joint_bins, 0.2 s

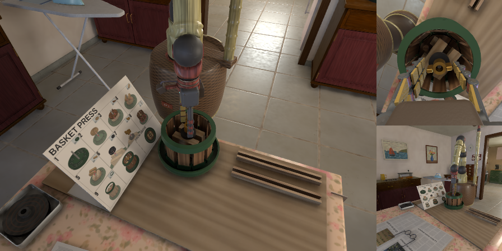R joints -33 -2 41 110 1 32 -97, 377 228 958, -1 0 -100, 76 64 -1, 65. Torso joints 264. Base. Camera 852 516 1519, -60 -36 -71, -52 86 0

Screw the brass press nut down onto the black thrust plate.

128 128 128 128 129 127 120 126 128 128 128 128
